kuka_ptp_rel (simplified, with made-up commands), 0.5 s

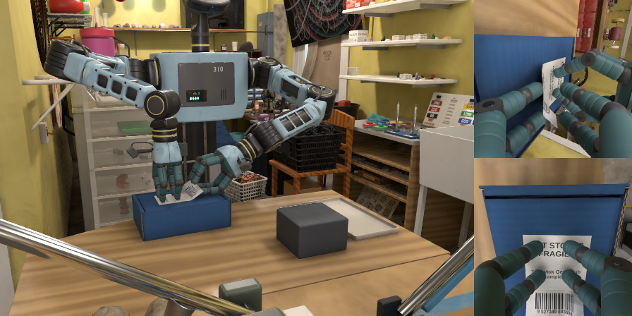R joints 109 49 -123 104 -82 69 50, 475 -227 966, 2 1 -100, -100 0 -2, 20, tips 19 -18 131, 19 18 131, -19 18 131, -19 -16 131. L joints 71 20 -92 84 -57 30 -58, 471 -150 982, -1 -88 -47, 0 -47 88, 16, tips 19 15 131, 19 -17 131, -19 -16 131, -19 14 131. Torso joints 746. Base. Camera 1421 -429 1290, -90 37 -24, 38 93 -1

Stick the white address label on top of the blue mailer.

R: PTP_REL {A1 -0.02, A2 -0.05, A3 0.01, A4 -0.05, A5 0.02, A6 0.01, A7 -0.01}
R: GRIP(20.1)
R: SET_ring({ring_x 0.0, ring_y -2.3, ring_z 0.2})
L: PTP_REL {A1 0.07, A2 0.17, A3 0.06, A4 0.14, A5 0.03, A6 0.09, A7 0.04}
L: GRIP(15.5)
L: SET_index({index_x 0.0, index_y 1.3, index_z -0.5})
